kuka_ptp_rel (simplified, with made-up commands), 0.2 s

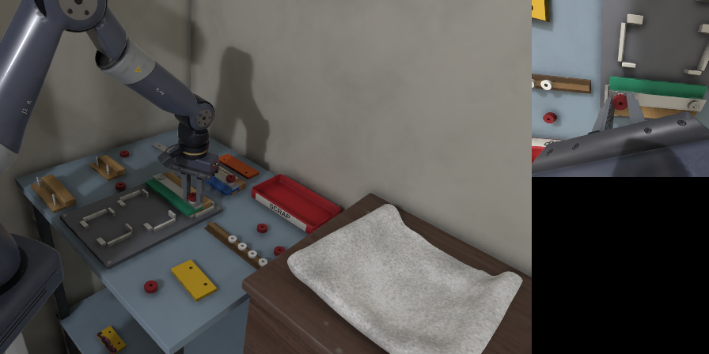R joints 39 43 89 0 49 152, 418 -287 57, 0 0 -100, 18 98 0, 25. Torso joints 531. Camera -380 -543 652, 84 9 -53, 17 -98 10

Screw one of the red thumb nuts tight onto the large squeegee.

PTP_REL {A1 -0.01, A2 -0.04, A3 0.08, A4 0.00, A5 -0.04, A6 0.00}
GRIP(39.9)
